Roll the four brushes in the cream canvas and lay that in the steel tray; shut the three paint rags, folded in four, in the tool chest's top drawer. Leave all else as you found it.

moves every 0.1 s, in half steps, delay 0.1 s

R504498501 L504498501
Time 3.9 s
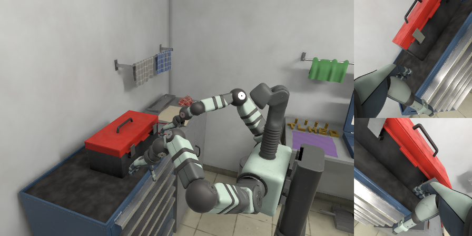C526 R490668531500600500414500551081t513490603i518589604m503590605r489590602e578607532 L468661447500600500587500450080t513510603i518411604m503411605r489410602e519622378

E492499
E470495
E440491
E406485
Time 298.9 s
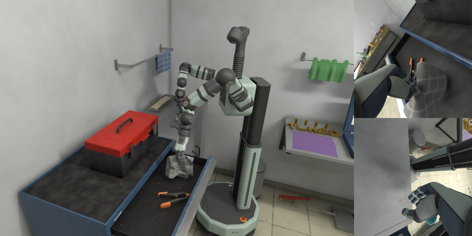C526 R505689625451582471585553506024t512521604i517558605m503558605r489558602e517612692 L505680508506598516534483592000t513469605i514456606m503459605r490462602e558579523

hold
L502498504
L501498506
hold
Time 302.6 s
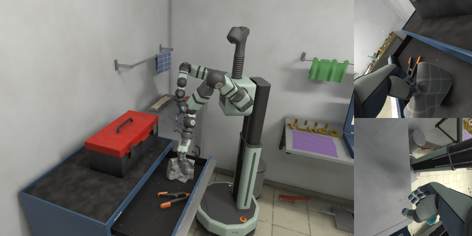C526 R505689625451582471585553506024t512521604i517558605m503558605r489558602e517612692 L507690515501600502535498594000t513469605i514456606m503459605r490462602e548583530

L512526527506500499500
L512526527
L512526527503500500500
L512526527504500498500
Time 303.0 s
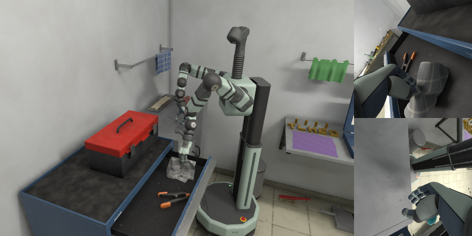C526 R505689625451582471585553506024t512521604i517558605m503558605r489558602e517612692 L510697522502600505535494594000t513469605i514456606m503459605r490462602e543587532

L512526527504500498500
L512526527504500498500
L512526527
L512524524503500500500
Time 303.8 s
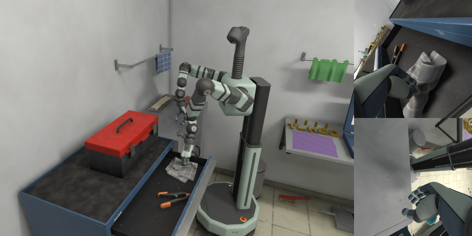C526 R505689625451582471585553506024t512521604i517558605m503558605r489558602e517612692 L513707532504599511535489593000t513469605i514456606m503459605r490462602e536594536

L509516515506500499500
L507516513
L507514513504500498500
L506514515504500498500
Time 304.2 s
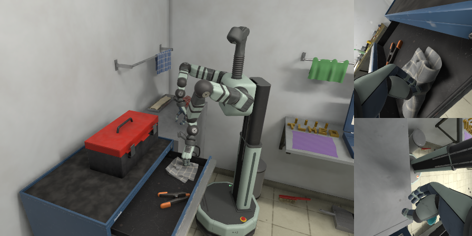C526 R505689625451582471585553506024t512521604i517558605m503558605r489558602e517612692 L515711535505599514534485593000t513469605i514456606m503459605r490462602e534597536

L506510512503500500500
L504508508503500500500
hold
hold
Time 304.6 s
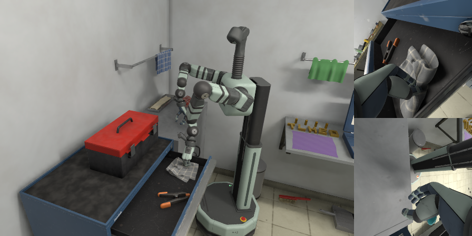C526 R505689625451582471585553506024t512521604i517558605m503558605r489558602e517612692 L515714537506598517534482592000t513469605i514456606m503458605r490462602e533599536

hold
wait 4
Lt502479492i503513495m501505498r500498500
L503498500t501491496i503503498m500497499r499493500
Lt499504499i502490500m500489500r499485501
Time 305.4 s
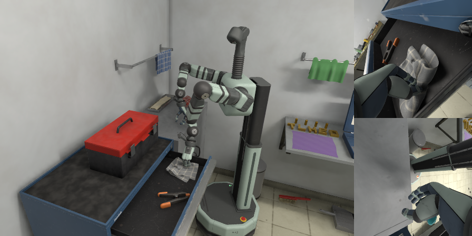C526 R505689625451582471585553506024t512521604i517558605m503558605r489558602e517612692 L515714537506598517534482592000t514470605i519457606m504458606r490461602e534599536

Lt498508499i499486500m500489499r500485500
Lt498510500i499487499m500487500r501489500
Lt499507500i499493499m500493500r501494499
Lt500502501i499498500
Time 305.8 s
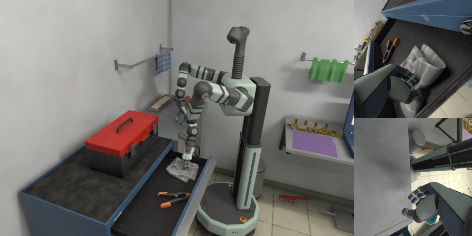C526 R505689625451582471585553506024t512521604i517558605m503558605r489558602e517612692 L515714537506598517534482592020t512477604i518443605m503444605r490445602e534599536

Li500501500m500501500
Lm500501500
Li500501500
hold
L501498498
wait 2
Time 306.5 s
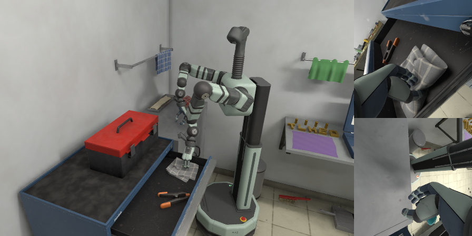C526 R505689625451582471585553506024t512521604i517558605m503558605r489558602e517612692 L515713536506598517534482592021t513478605i517444605m503444605r490443602e534599535

hold
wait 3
L502492501
L502486501
L503482500
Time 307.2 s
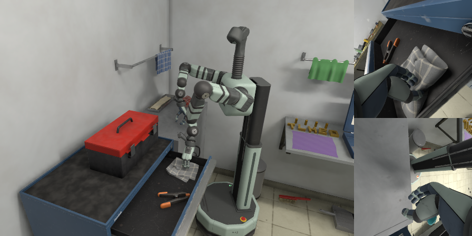C526 R505689625451582471585553506024t512521604i517558605m503558605r489558602e517612692 L515712536506598517534482592021t513478605i517444605m503444605r490443602e534597535

L503476500
L503474500
L503474502
L503472502
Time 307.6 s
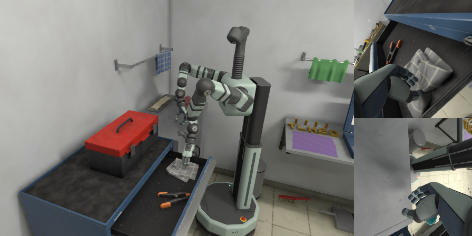C526 R505689625451582471585553506024t512521604i517558605m503558605r489558602e517612692 L515708536506598517534482592021t513478605i517444605m503444605r490443602e536594535

L502468501
L503464500e520476490
L504458498
L504452498
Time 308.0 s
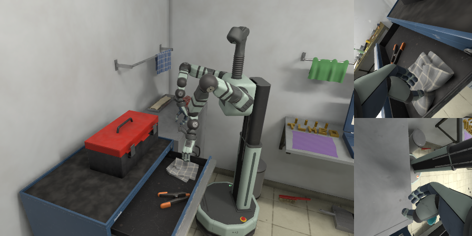C526 R505689625451582471585553506024t512521604i517558605m503558605r489558602e517612692 L515701536506598517534482592021t513478605i517444605m503444605r490443602e540589534

L502448497
L504448498
L504450498
L504458498
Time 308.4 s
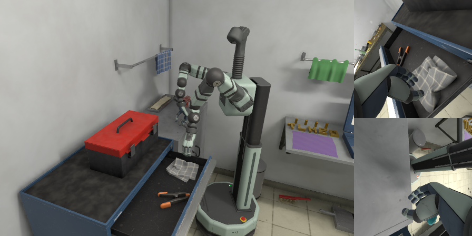C526 R505689625451582471585553506024t512521604i517558605m503558605r489558602e517612692 L516689535506598517534482592021t513478605i517444605m503444605r490443602e549579533

L503470500
L502484501
hold
hold
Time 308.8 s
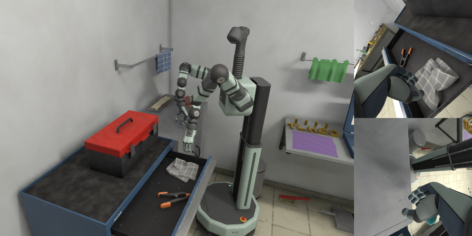C526 R505689625451582471585553506024t512521604i517558605m503558605r489558602e517612692 L516685535506598517534482592021t513478605i517444605m503444605r490443602e552576533

hold
L505504494499500502500t500499499i500501500m500501500r500501500
L508510483497500500500
L512518474494498501500
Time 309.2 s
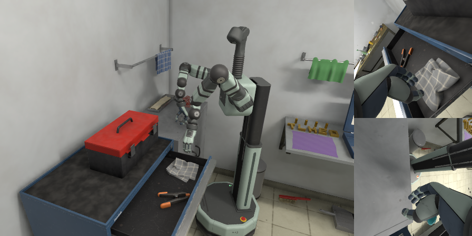C526 R505689625451582471585553506024t512521604i517558605m503558605r489558602e517612692 L516685534505599516534483592020t513477604i517444605m503444605r490444602e552577532

L514524468493498502500
L514526465493496502500
L514526465493496502500
L516526467493498502500
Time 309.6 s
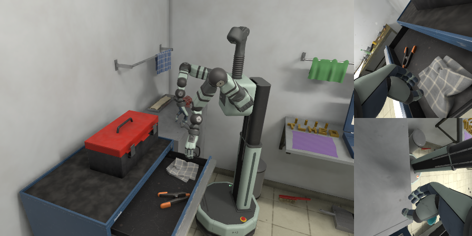C526 R505689625451582471585553506024t512521604i517558605m503558605r489558602e517612692 L519692525504599511532488594019t513477604i517444605m503444605r490444602e550581529

L516526467493498502500
L516528467492496504500
L514530468492496504500e487532480
L514532473493496502500e485536483
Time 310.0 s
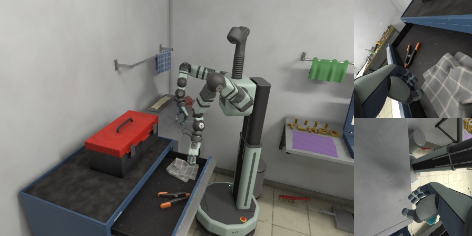C526 R505688625451582471585553506024t512521604i517558605m503558605r489558602e517612692 L522698518502600506530494595019t513477604i517445605m503444605r490444602e547587526

L514534478496496502500e482532494
L513538483495496504500e476536499
L512538484493498502500
L511532489494498501500
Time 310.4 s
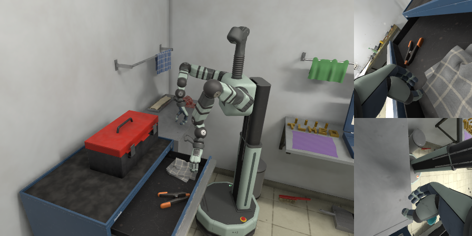C526 R505688625451582471585553506024t512521604i517558605m503558605r489558602e517611692 L524705514500600502528498596019t513477604i517445605m503444605r490444602e544593525

L508522493
L505510496499498502500
hold
hold
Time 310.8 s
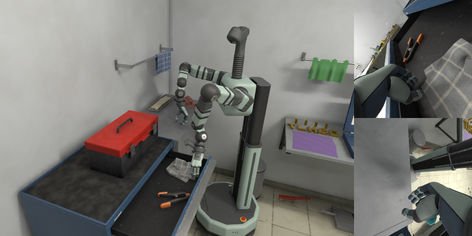C526 R505689625451582471585553506024t512521604i517558605m503558605r489558602e517611692 L525710512500600500527500596019t513477604i517445605m503444605r490444602e541598524

hold
L500502503
L499508504
L496514505
L496516505
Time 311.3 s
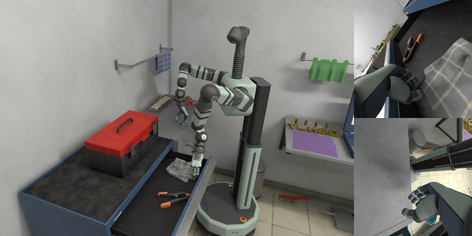C526 R505689625451582471585553506024t512521604i517558605m503558605r489558602e517611692 L525711512500600500527500596019t513477604i517445605m503444605r490444602e541599525

L498516506
L499512504
L500510503
L502508501
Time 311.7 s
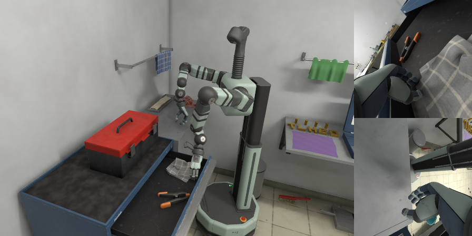C526 R505689625451582471585553506024t512521604i517558605m503558605r489558602e517611692 L524714513500600500527500596019t513477604i517445605m503444605r490444602e538602526

L502506501
L502504501
hold
hold
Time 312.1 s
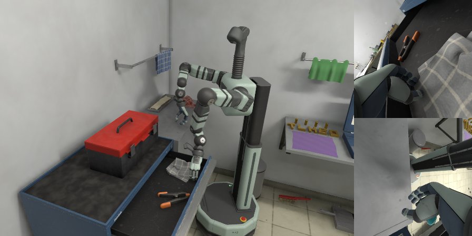C526 R505689625451582471585553506024t512521604i517558605m503558605r489558602e517611692 L524716513500600500527500596019t513477604i517445605m503444605r490444602e537604526

hold
L502502501
hold
L502502501
Lt500497500i500502500r500502500
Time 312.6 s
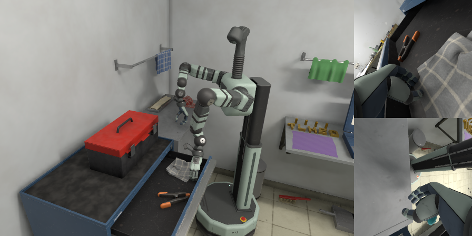C526 R505688625451582471585553506024t512521604i517558605m503558605r489558602e517611692 L524716513500600500527500596019t512477604i517445605m503445605r490444602e537604526

Lt501492499i500505499m500502500r500505500
Lt501486496i500508498m500504499r500505500
Lt501489497r500505500
Lt500495499i500503499m500502500
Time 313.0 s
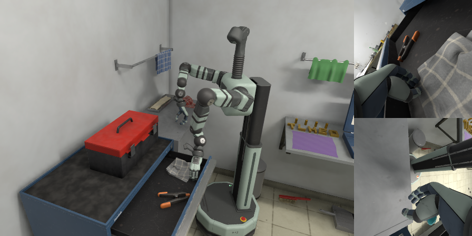C526 R505689625451582471585553506024t512521604i517558605m503558605r489558602e517612692 L524717513500600500527500596006t513468602i517450604m503448604r490449602e537604526

Lt500496499i500503499m500502500r500503500
Li500503499
Lt501496499m500502500r500502500
Li500503499r500502500
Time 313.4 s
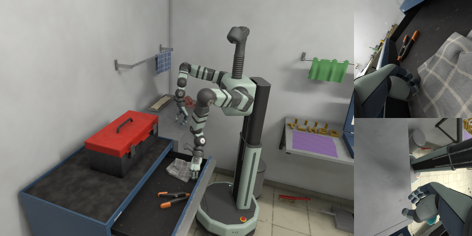C526 R505689625451582471585553506024t512521604i517558605m503558605r489558602e517611692 L524717513500600500527500596000t513463601i517453603m503451603r490452602e537604526

Lt499509503i500494502m500497502r499500500
Lt499506503i500497502m500500502r500503500
Lt499503503i500499502m500502502r500505500
Li500502501
Lt500499501i500504500m500504501r500505500
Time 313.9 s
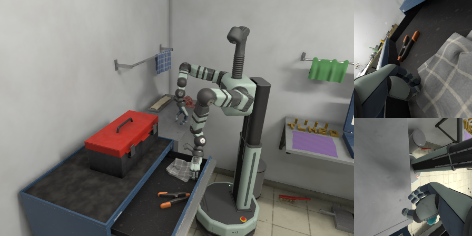C526 R505688625451582471585553506024t512521604i517558605m503558605r489558602e517611692 L524716513500600500527500596001t513466604i518451605m504453605r490456602e537604526

Lt500497500i500505500m500504500r500505500
Lt500496500i500505500m500505500
Li500505499m500505500
Lt500496500i500506499m500505500
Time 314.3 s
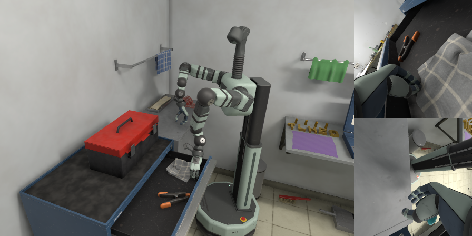C526 R505689625451582471585553506024t512521604i517558605m503558605r489558602e517611692 L524716513500600500527500596000t513465604i518455606m504457605r489461602e537604526

Lt500495500
Li500505499
L504504501t501494498m500502499
Lt501486496i499509497m500504498
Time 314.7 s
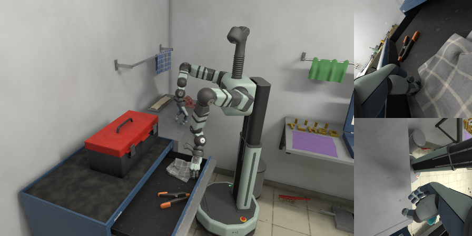C526 R505689625451582471585553506024t512521604i517558605m503558605r489558602e517611692 L524716513500600500527500596000t512464605i518457606m503461606r490462602e537604526

L503502500t502481493i498511495m501506497
L500500497
L498496496
L495492496
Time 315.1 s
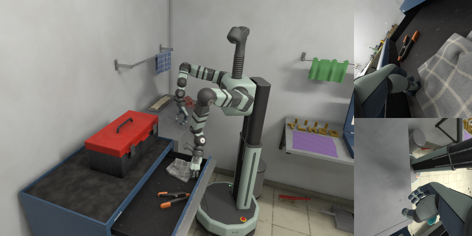C526 R505689625451582471585553506024t512521604i517558605m503558605r489558602e517612692 L523716512500600500527500596000t512461605i518456606m504462605r490462602e538604526

L492490497500502500500
L491490498500506500500
L490494497500510500500
L486496495499512502500
